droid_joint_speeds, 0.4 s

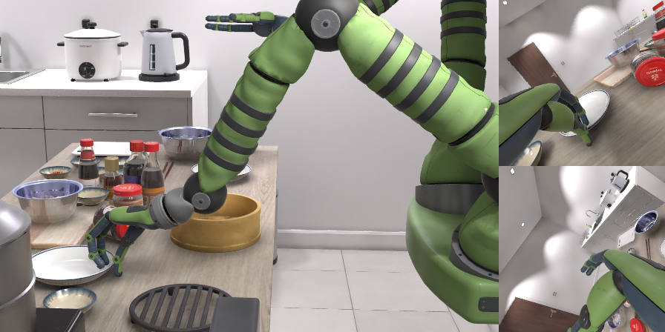R joints -10 -9 3 141 31 -49 57, 584 -243 464, 90 43 9, 44 -89 -14, 118, tips 15 -28 141, 23 110 144, 6 110 144. L joints -18 50 -17 106 2 -33 -9, 764 115 26, 40 -7 -91, -90 15 -40, 17, tips 15 -27 147, 22 -57 142, 6 -59 143. Torso joints 420. Camera 443 1366 561, 5 -96 -26, -100 -5 0

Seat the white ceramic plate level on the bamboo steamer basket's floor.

[0.00, 0.00, 0.00, 0.00, 0.00, 0.00, 0.00, 0.00, 0.000, 0.000, 0.000, 0.000, 0.000, 0.000, 0.000, 0.000, 0.000, 0.01, 0.01, 0.00, -0.01, -0.01, 0.00, 0.00, 0.96, 0.000, -0.005, -0.001, 0.001, 0.012, 0.003, 0.000, 0.014, 0.002, 0.000]
